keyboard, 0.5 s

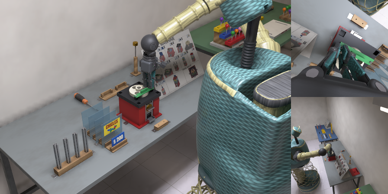R 15 1007 1643, -2 100 2, -54 1 -84, 8. Base. Camera 1191, 0 55 83, 100 0 0

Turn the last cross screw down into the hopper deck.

> d12 r1 w6 e55 x8
